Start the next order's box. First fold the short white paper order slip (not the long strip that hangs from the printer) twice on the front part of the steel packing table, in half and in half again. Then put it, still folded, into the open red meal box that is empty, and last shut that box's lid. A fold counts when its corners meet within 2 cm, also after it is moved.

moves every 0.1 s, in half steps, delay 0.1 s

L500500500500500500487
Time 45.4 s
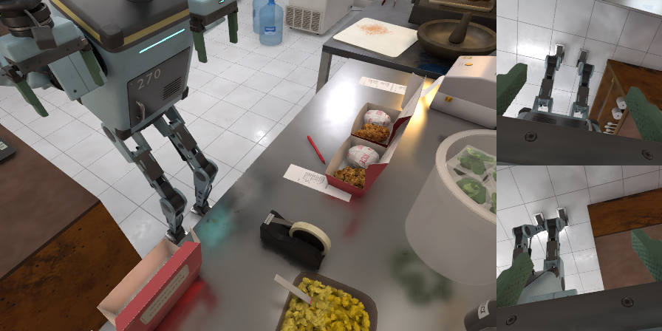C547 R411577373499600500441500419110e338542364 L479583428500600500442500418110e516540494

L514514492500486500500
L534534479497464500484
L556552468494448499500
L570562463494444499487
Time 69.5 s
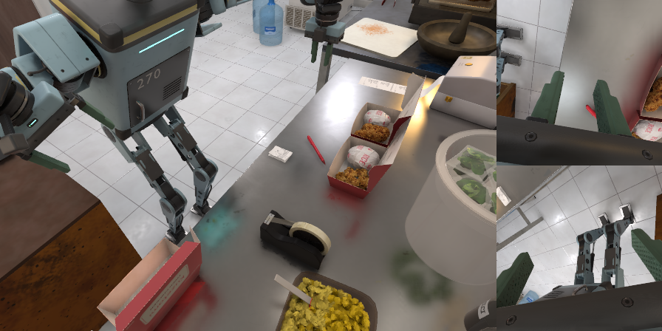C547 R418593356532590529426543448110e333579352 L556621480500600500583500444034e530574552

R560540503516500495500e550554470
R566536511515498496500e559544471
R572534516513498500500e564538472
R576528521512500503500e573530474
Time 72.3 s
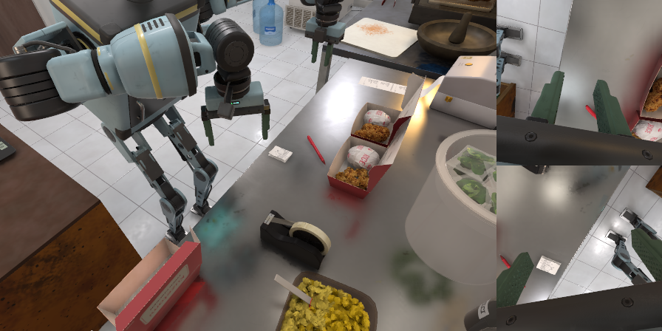C547 R490609375500600501401500490110e416556352 L556622480500600500583500444034e530574552

hold
hold
R517516522500512500496
R534532549500524500491
R548544569500528500500
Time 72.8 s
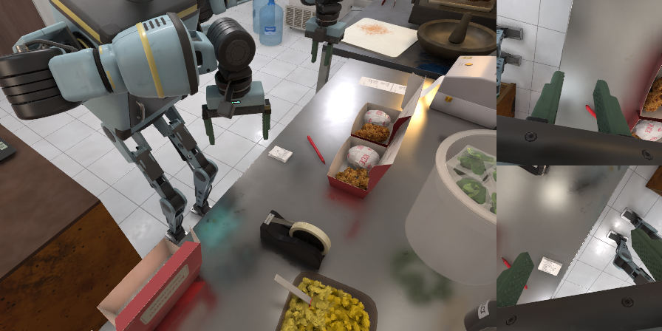C547 R491610376500600500400500494106e418556353 L556621480500600500583500444034e530574552

R556550578499530498496e565508544
R558554584499530498500
R558554589499530498496
R561556589502528499500
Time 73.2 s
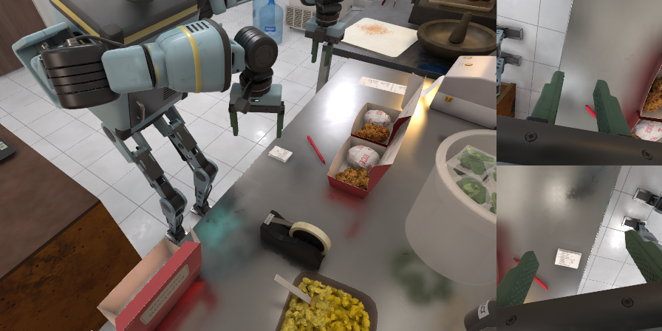C547 R501619390500600500401500513097e432559363 L556622480500600500583500444034e530574552

R560558587502528499496
R556564583502530499500
R553570578499530498497
R543576561499528498500e545542564
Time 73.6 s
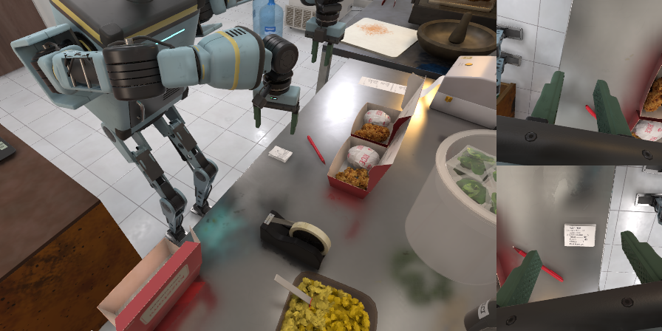C547 R514631409500600500406500535089e447567377 L556622480500600500583500444034e530574552

R531580545500526497500e534542549
R518572524500520497500
R508562511500512500500
R504534502500506500500
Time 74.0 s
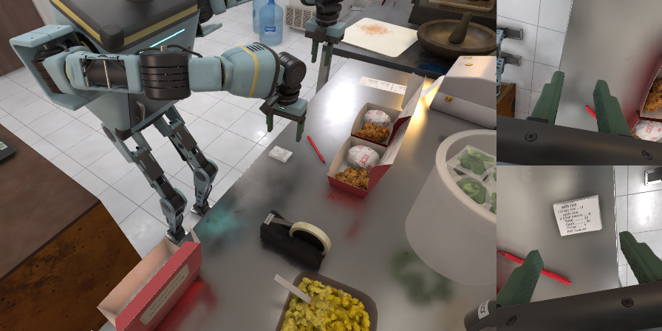C547 R522650421500600500416500554086e455576389 L556622480500600500583500444034e530574552

R500512500
hold
hold
R497526500500500500496
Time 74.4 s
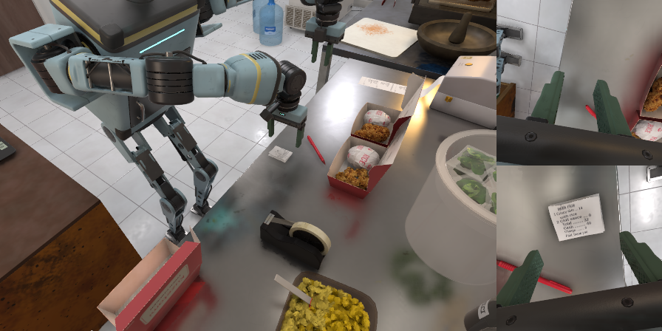C547 R523654422500600500418500557086e456579390 L556622480500600500583500444034e530574552

R494550499500502500492
R494556499
R499544498
R501532502
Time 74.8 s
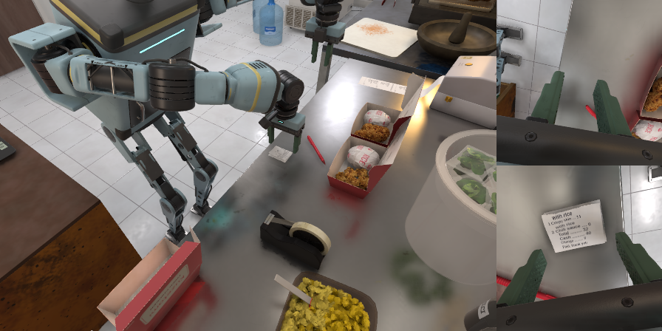C547 R522662422500600500418500557078e456583390 L556622480500600500583500444034e530574552

R501520502500500500491
R500510500
R501510494
hold
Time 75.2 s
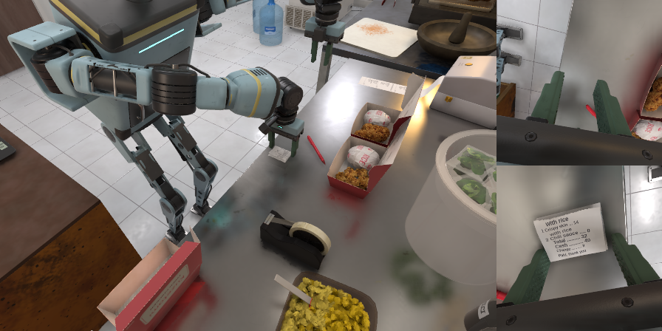C547 R521666422499600500418499557070e457586390 L556621480500600500583500444034e530574552

R501510494499500498500
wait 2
R501504494
R501498494
R501496494
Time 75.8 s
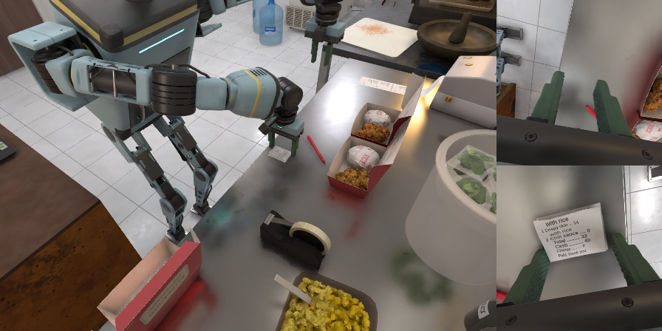C547 R521666422500600501418499557069e457586390 L556622480500600500583500444034e530574552

R502496499499500498497
hold
R500500500500500500497
hold
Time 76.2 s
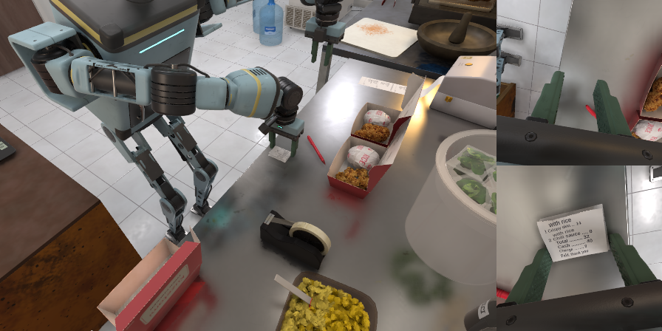C547 R522666421500600500418500557066e456585390 L556621480500600500583500444034e530574552

R500498500
R499486498
R498472497
R494452492
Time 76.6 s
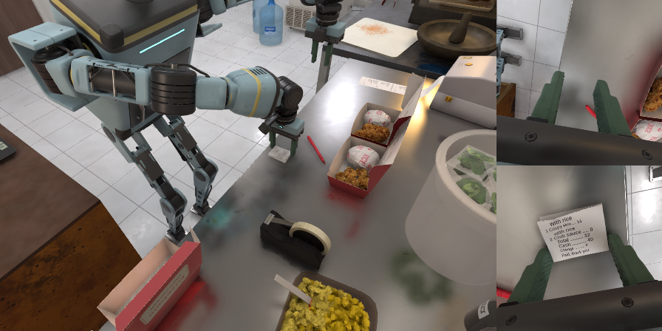C547 R521665421500600500418500557063e456585389 L556622480500600500583500444034e530574552

R490438487
R487432480
R483436478
R488460484
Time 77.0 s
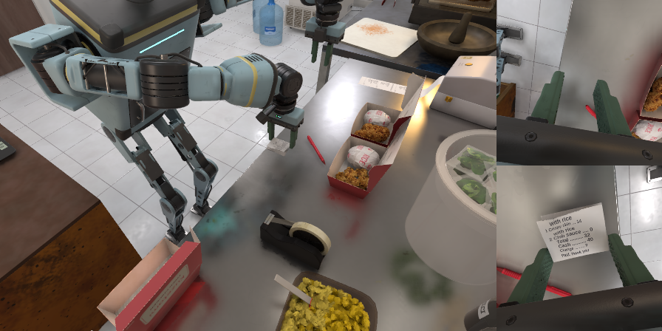C547 R520652419500600500418500557063e454577385 L556622480500600500583500444034e530574552

R495486494
hold
hold
R484478479500484500500
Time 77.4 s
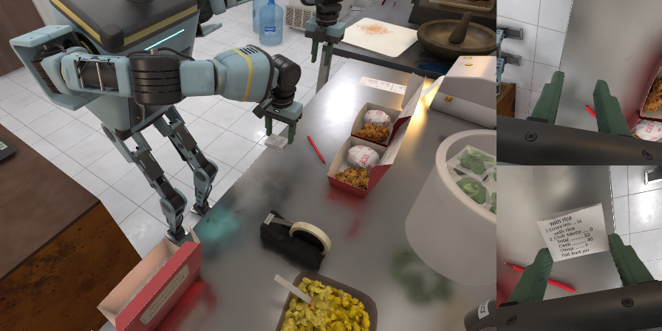C547 R518647417500600500418500557063e452573382 L556622480500600500583500444034e530574552

R468452457500466500500e468464457
R456432441500458500500e450450443
R447426432500458500500
R440422423498458501500
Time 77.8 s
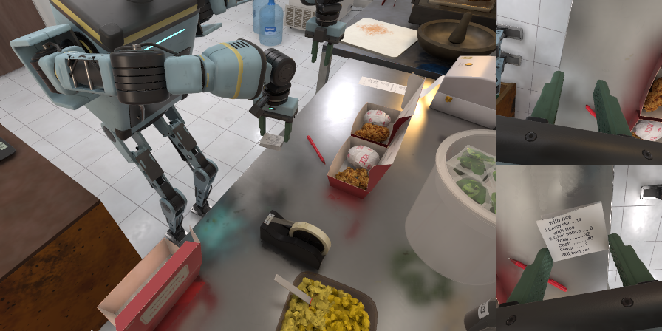C547 R512638409501600500408501540063e446567374 L556621480500600500583500444034e530574552

R436422418498460501500
R429428411500460503500
R425438406501458502500
R423450400501458502500e404486442
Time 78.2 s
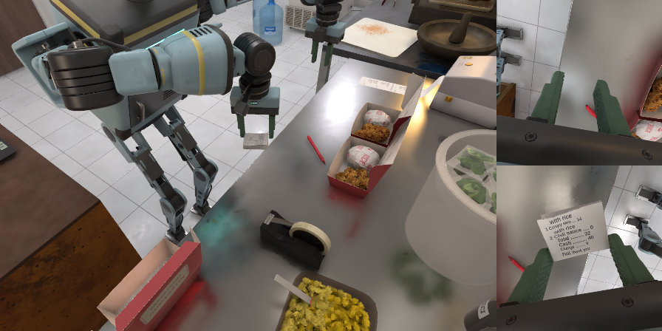C547 R498622392501600499400501510063e429559360 L556622480500600500583500444034e530574552

R422458398498458501500e402492448
R418470396498458501500e403504453
R418480396500460503500e402512458
R418488394500460503500e405516466
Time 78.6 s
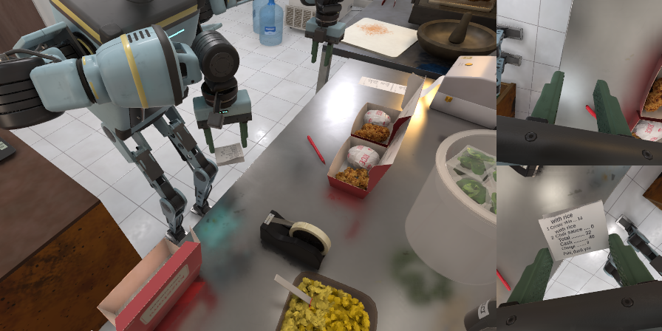C547 R481613370501600500402501478063e407558348 L556622480500600500583500444034e530574552

R417498395500458503500e406526470
R417500395498458501500e413528477
R417500395498460501500e414526484
R417500395500460500500e418524491
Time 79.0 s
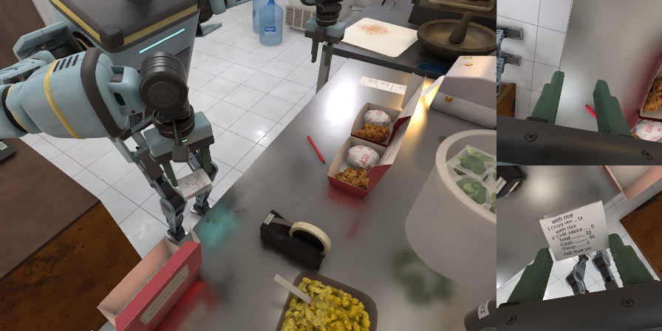C547 R463611347501600500414501450063e387563341 L556622480500600500583500444034e530574552

R418500396500458503500
R425500406500458503500
R435500416498460501500
R447500432498474501500
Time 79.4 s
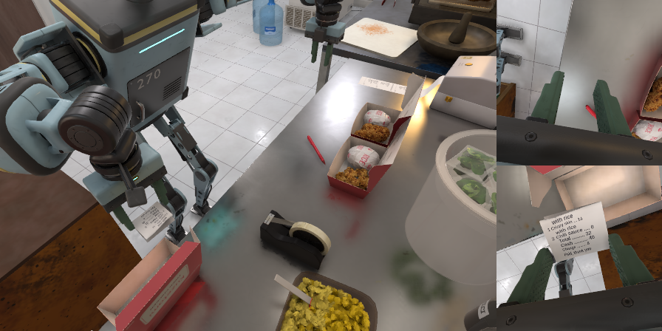C547 R446611326500600501433501426063e372568340 L556622480500600500583500444034e530574552

R459500448
R477500469
hold
hold
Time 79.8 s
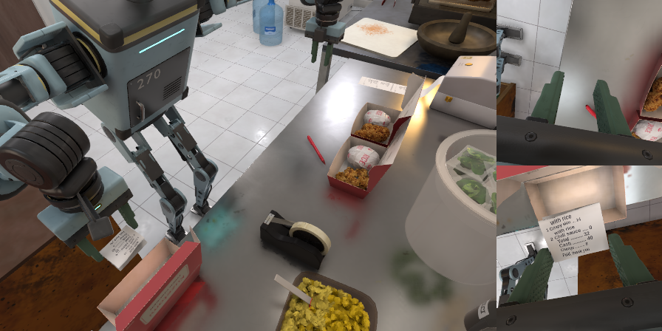C547 R437612315500600500441500419063e366571340 L556622480500600500583500444034e530574552

R501500502
R500504500
R502532499
R504564499e494514499
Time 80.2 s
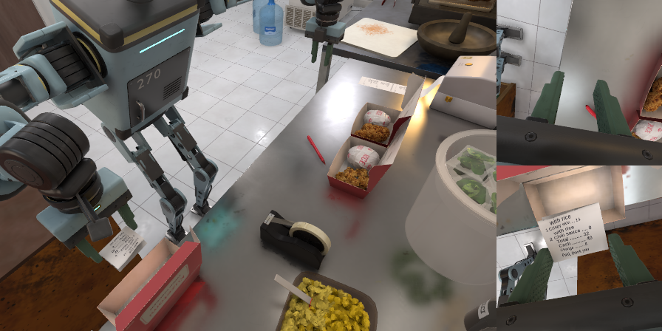C547 R437612314500600500441500419063e366571340 L556622480500600500583500444034e530574552

R503590498e493520498
R503600498e495526496
R502606499e502530496
R502606499502498499500e500530497
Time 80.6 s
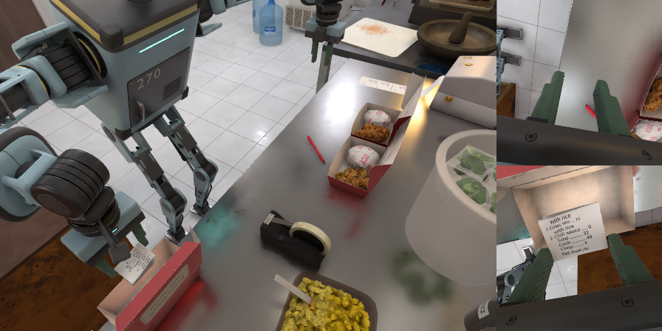C547 R438629314500600500441500419063e366575339 L556621480500600500583500444034e530574552

R502602499e503526498
R500602500
R500590500
R500578500
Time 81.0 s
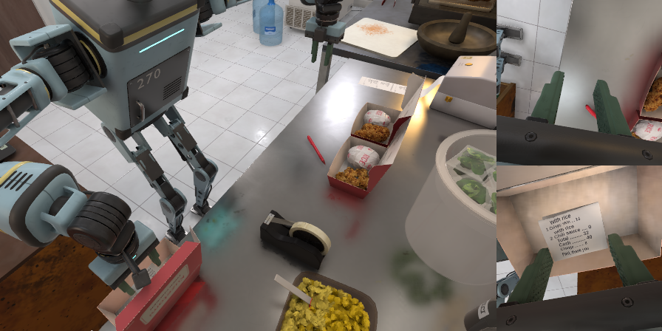C547 R438652314500600501442501419063e367581339 L556621480500600500583500444034e530574552

R501558502
R500544500500500500507
R500522500
R500504500500500500506
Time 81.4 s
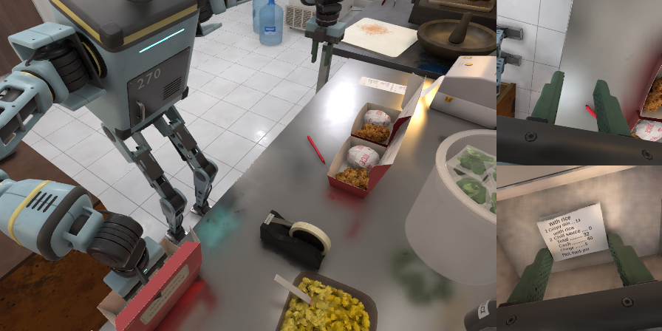C547 R438665314500600501442501419070e370586338 L556622480500600500583500444034e530574552

R500498500
R500494500
hold
R500496500
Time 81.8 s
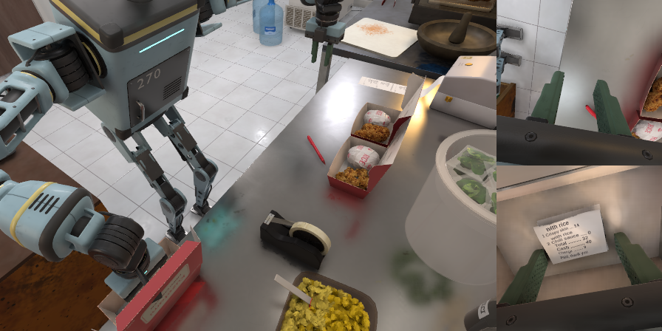C547 R438666314500600501442501419076e370586338 L556622480500600500583500444034e530574552

hold
hold
R500472500
R500444500
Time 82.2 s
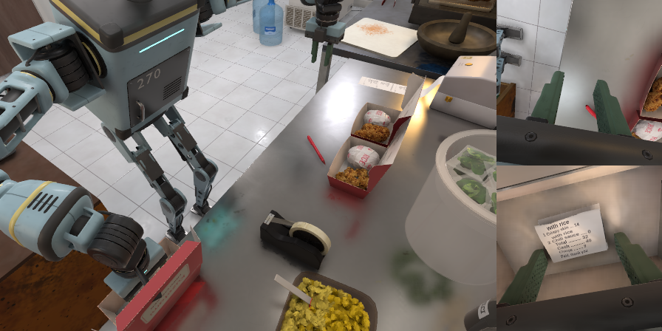C547 R438665314500600501442501419076e370586338 L556622480500600500583500444034e530574552

R500424500
R500416500
R500408500e490470503
R500406500500502500496e492466503
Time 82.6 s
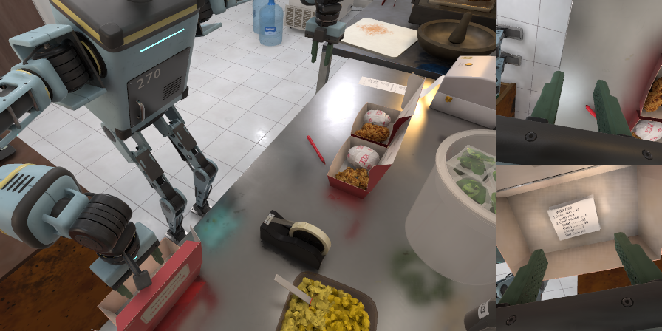C547 R438648314500600501442501419076e367582339 L556622480500600500583500444034e530574552

R500404500498516501500
R502404499500534500492
R508410494500560500500
R519416486500584500494
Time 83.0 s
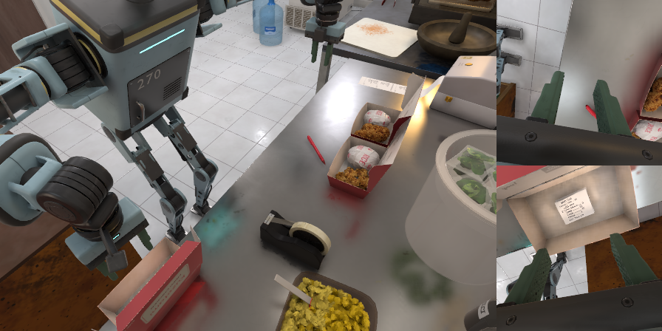C547 R438630314500600500432500426067e366576339 L556621480500600500583500444034e530574552

R543444471500594500500e559468499
R563474458500594500495e582474499
R565494454500594500500e584482502
R559500459499596498500e578490504
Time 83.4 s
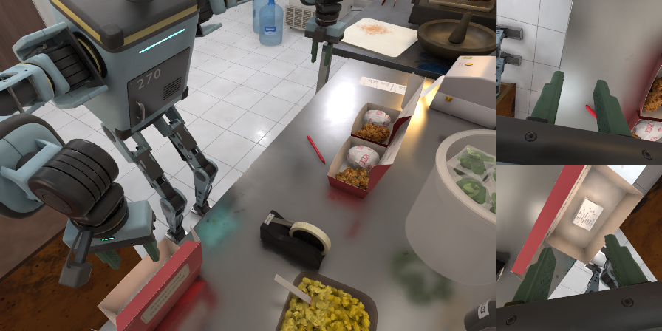C547 R448617307500600500400500492056e377569339 L556622480500600500583500444034e530574552

R547502465499596498500e569492506
R535502474499590498500
R521500484499556498500
R506502495498520501500
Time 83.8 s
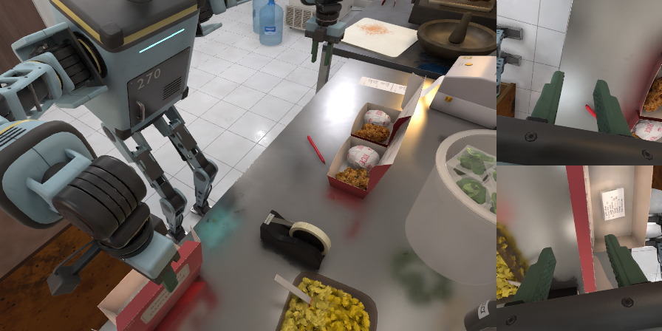C547 R457616300500600500414500551056e392568341 L556621480500600500583500444034e530574552

hold
hold
R492530506
R484558509500498500490
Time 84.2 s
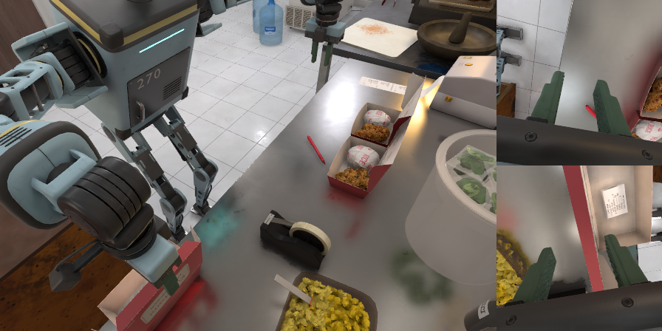C547 R458617300500600499419500558056e393568341 L556622480500600500583500444034e530574552

R486574508
R495572504500500497479
R502566499497500492500
R505556496492500489486
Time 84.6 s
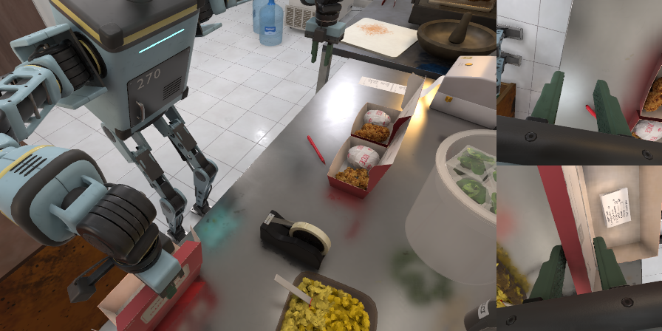C547 R456632301501600499418501558030e389573339 L556622480500600500583500444034e530574552

R506532495488500484500
R505508496486500481500
R498496501485500476500
R490496507483500473500
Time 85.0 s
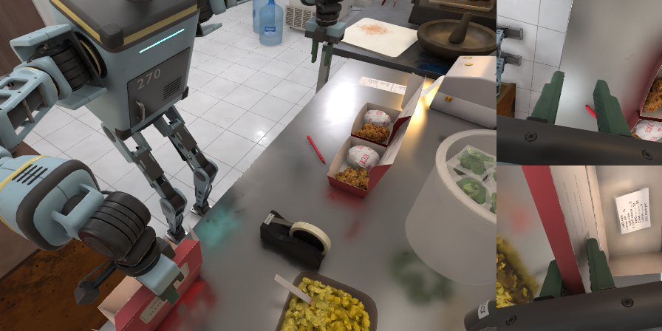C547 R457638300511599491419514557018e382577338 L556622480500600500583500444034e530574552

R488496507480500473500
R492496506480500473500
R494498505481498472500
R494500505481498472500
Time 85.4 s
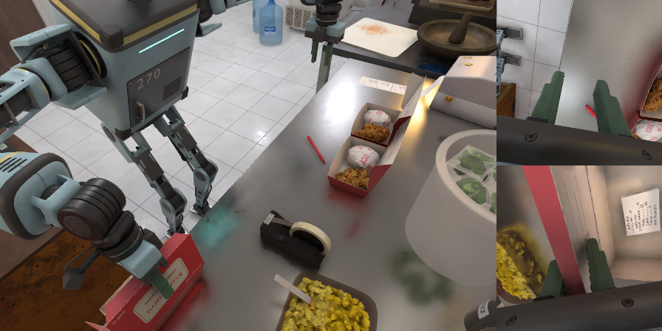C547 R455637302533591476425541553018e366579339 L556622480500600500583500444034e530574552

R494502505481500472500
R495504506484500475518
R492502506492500489500
R490498507504500505530
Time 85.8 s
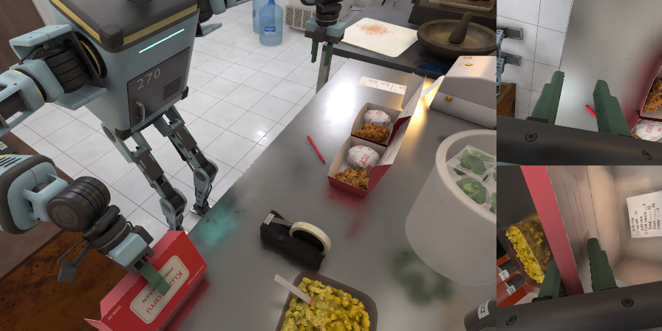C547 R453638303549580465435560546028e354583342 L556622480500600500583500444034e530574552

R482490513511500514500
R473482520516500521511e503480498
R465474523516500525500
R465472523517500527500
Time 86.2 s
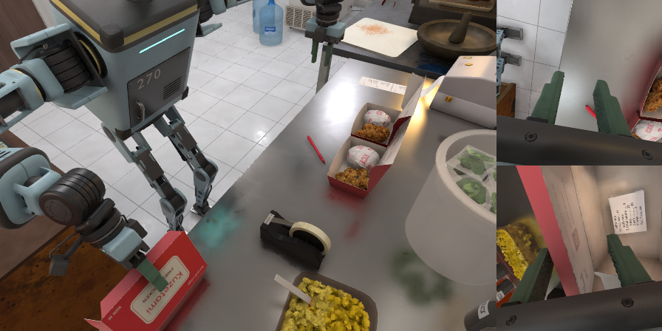C547 R449635306539588472429548551060e353582342 L556622480500600500583500444034e530574552

R466488525520500527500
R468504524520500527500
R469518523520500527500
R472520519516500525500
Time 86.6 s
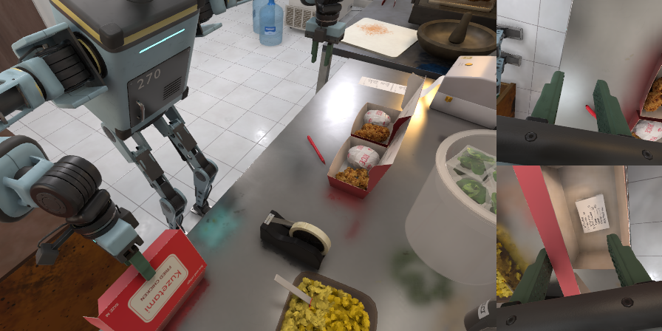C547 R441633312521597485421526556060e355579341 L556622480500600500583500444034e530574552

R481514512510500517500
hold
hold
hold
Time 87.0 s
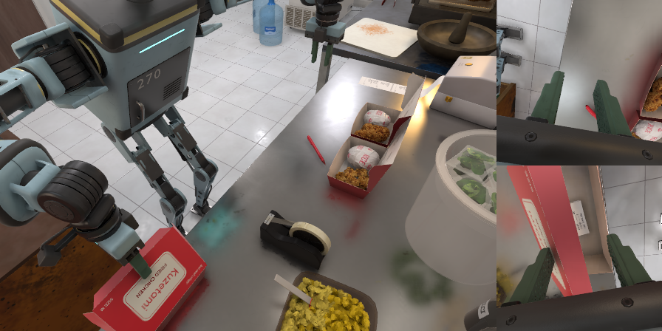C547 R438636314511599492419514557060e359578341 L556622480500600500583500444034e530574552

R487516510504500505500
R476532518506500508500
R472542519506502508500
R476542515504500505500
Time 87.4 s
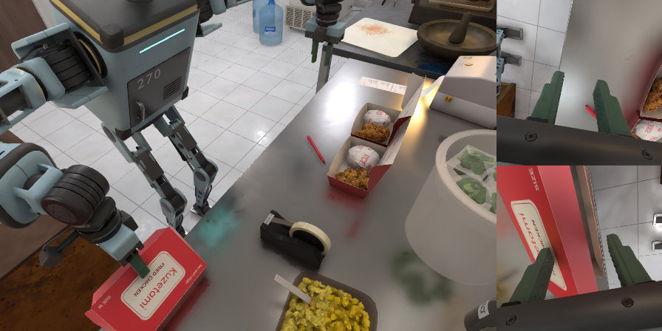C547 R436639316508599494419510557060e358579341 L556622480500600500583500444034e530574552

R482544513
R487546510
R490542507
R495536504
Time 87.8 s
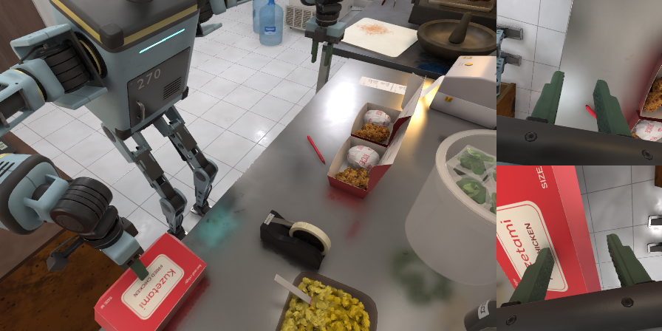C547 R431650319506600495419508557060e355582341 L556622480500600500583500444034e530574552

R498528501
R498524501
R500514500
hold
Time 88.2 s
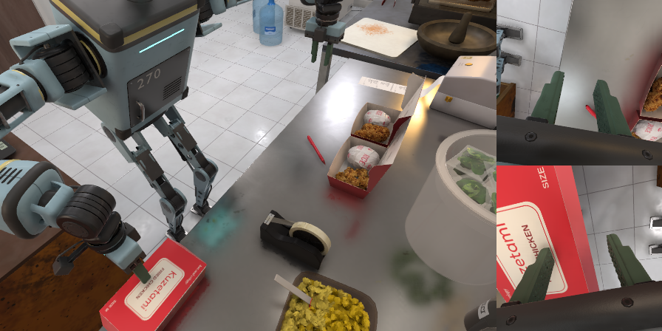C547 R431654319507600495419509557060e355584341 L556621480500600500583500444034e530574552

R498512501502500503500
hold
R498506501
R497478502
R494440505e490482503
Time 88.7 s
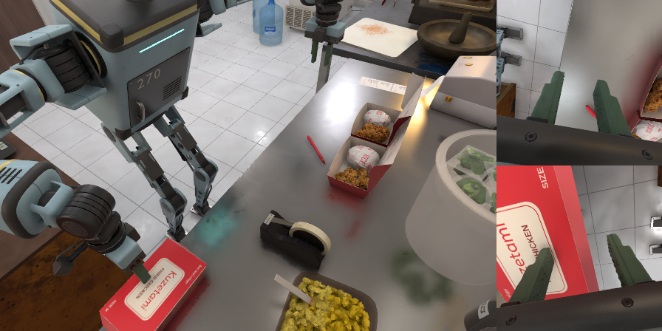C547 R431654319506600495419508558060e355584341 L556622480500600500583500444034e530574552

R489404508
R479390516
R471392521
R465398523
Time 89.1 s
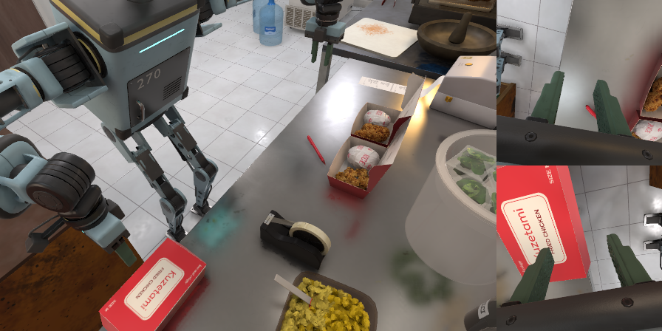C547 R427634322506600495418508557060e351581343 L556621480500600500583500444034e530574552

R465412523
R471428521
R484458512
hold
